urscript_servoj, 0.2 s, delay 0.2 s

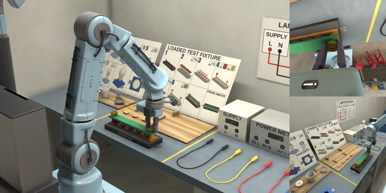R joints 2 8 -6 131 -11 48 158, 391 -41 77, -1 0 -100, 1 -100 0, 27. Torso joints 379. Camera -598 -945 736, 67 65 -37, 69 -72 -1
servoj([0.0265, 0.1338, -0.1069, 2.2887, -0.1957, 0.8448, 2.7620])
rq_move(161)
set_torso([0.379])

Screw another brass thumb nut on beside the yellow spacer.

servoj([0.0264, 0.1335, -0.1066, 2.2889, -0.1961, 0.8447, 2.7629])
rq_move(107)
